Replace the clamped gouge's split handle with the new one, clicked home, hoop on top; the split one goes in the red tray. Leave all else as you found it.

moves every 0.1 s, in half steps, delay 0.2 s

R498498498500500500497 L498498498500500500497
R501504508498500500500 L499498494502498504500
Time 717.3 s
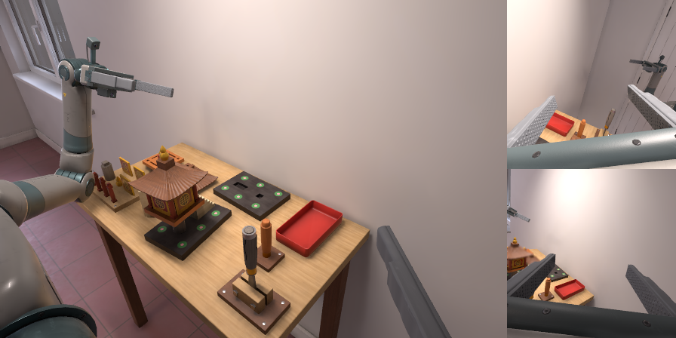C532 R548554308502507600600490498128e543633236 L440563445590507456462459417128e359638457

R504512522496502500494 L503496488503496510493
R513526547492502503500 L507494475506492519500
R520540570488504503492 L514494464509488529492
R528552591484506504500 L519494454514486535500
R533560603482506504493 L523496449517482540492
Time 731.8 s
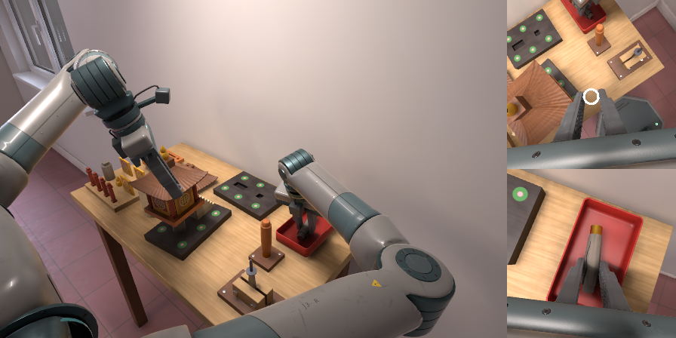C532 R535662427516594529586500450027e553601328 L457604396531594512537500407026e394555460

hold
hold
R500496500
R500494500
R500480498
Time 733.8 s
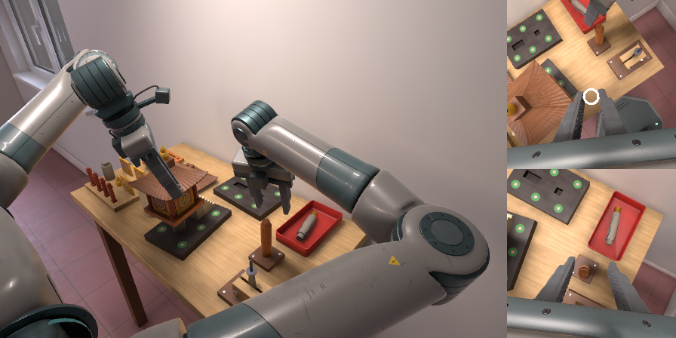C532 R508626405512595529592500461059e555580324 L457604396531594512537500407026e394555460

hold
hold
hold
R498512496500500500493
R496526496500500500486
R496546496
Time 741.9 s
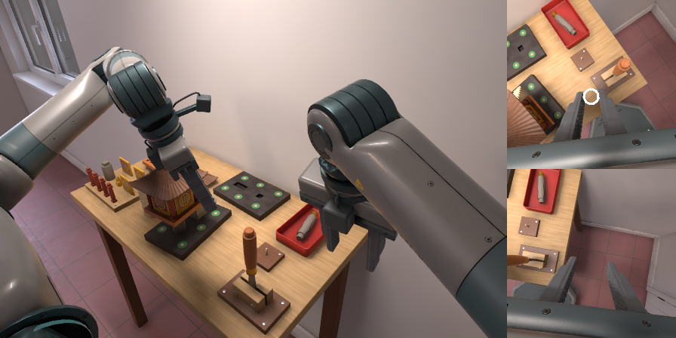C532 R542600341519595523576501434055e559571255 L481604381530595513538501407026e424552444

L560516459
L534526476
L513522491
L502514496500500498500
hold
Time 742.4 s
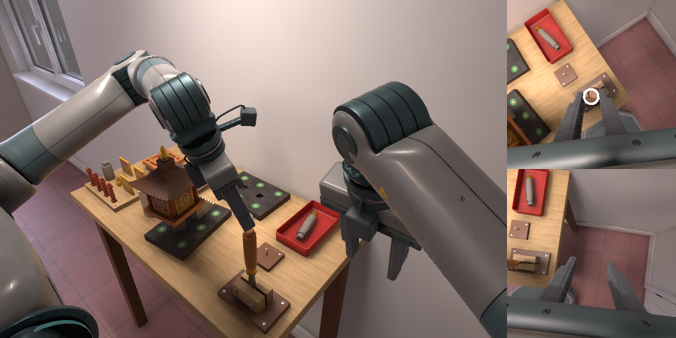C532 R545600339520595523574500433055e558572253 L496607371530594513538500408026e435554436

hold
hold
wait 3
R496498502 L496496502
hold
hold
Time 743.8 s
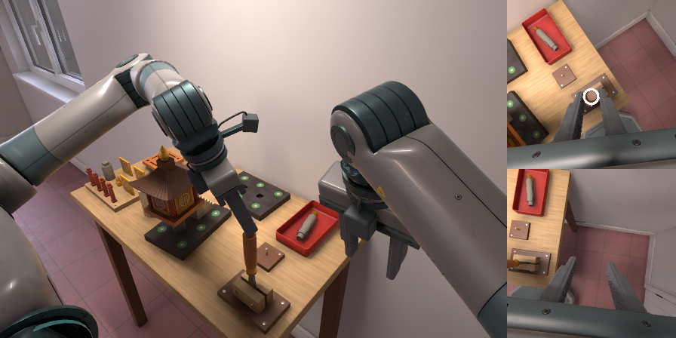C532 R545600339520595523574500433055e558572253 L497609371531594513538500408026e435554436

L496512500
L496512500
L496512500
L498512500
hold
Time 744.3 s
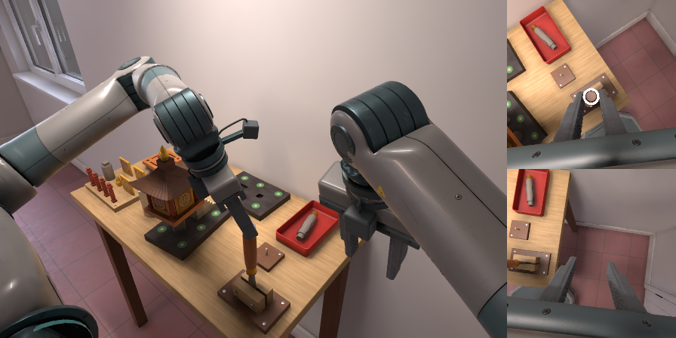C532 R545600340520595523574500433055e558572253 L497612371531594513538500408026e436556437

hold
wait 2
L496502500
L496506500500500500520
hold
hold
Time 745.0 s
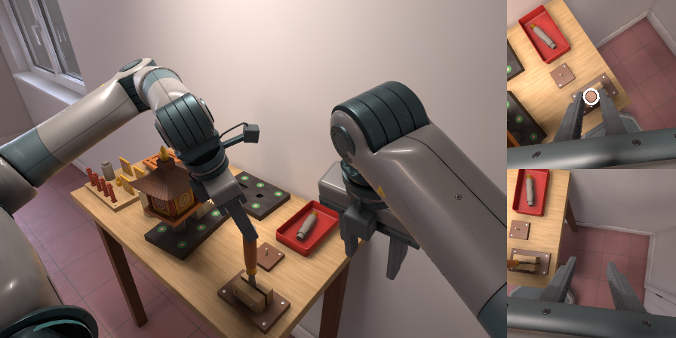C532 R545600339520595523574500433055e558572253 L497613371531594513538500408026e436557437

hold
L498496498500500500505
L498480498
L494460501500500500510
L474432505500504500500
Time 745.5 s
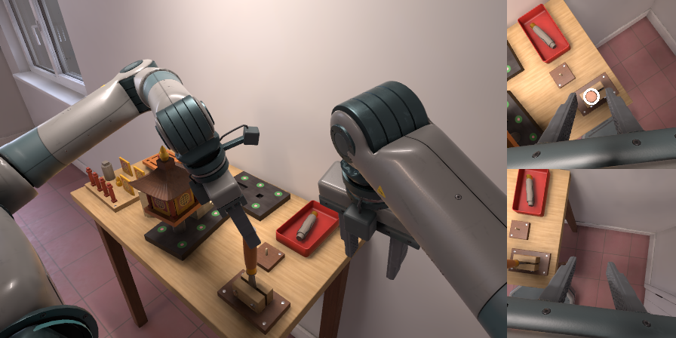C532 R545600339520595523574500433055e558572253 L497614371531594513538500408051e436557437

L449416512500510500507
L414420520498516502500
R494496501 L386434525498522504506
L373448530499524506500
L374456528499524506500
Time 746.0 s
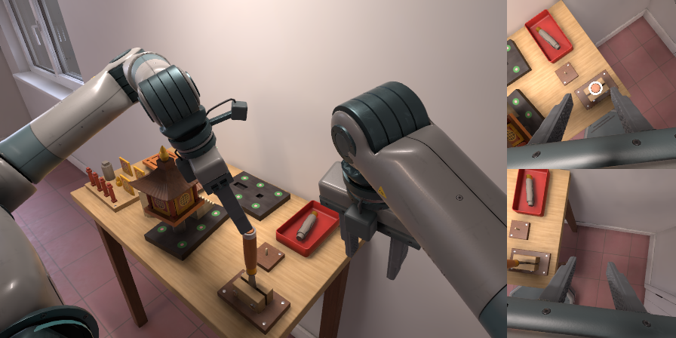C532 R545600339520595523574500433055e559572253 L488600373531594511533500406075e427550441

L394466524499520506500
L419474517500516504500
L451484509
L474492505500504502503
hold
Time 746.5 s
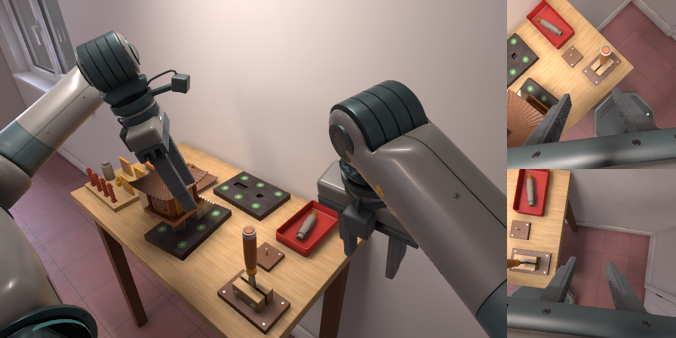C532 R545600340520595523574500433055e558572253 L467593378530595506519500402074e412548449

hold
hold
hold
hold
hold
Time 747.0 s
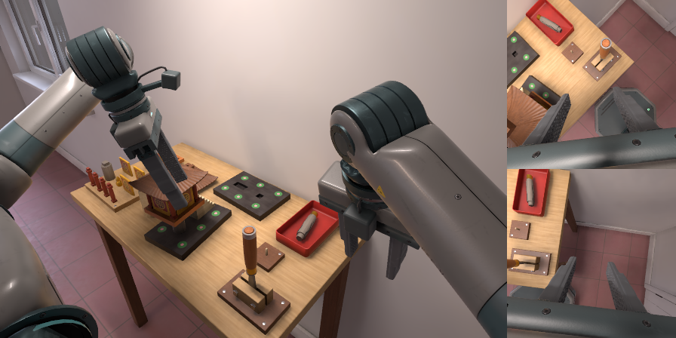C532 R545600340520595523574500433055e558572253 L465592378529596505518500402077e412548450

hold
hold
hold
hold
hold
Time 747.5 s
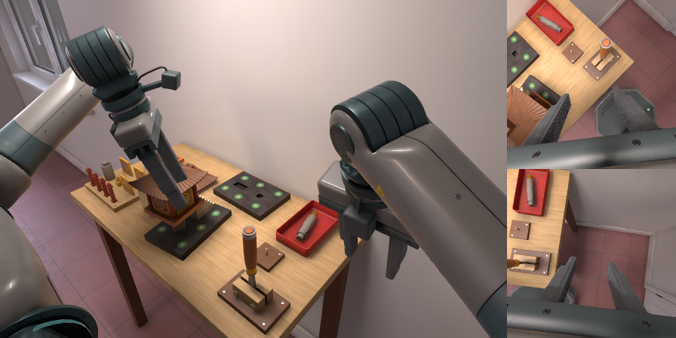C532 R545600340520595523574500433055e558572253 L465592378529596505518500402077e412548450

hold
hold
hold
hold
hold
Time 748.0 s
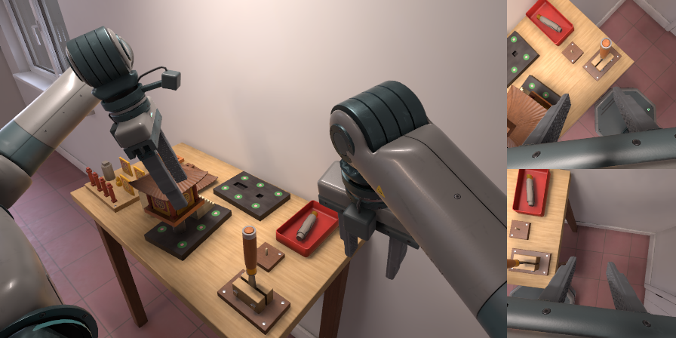C532 R545600340520595523574500433055e558572253 L465592378529596505518500402077e412548450

done
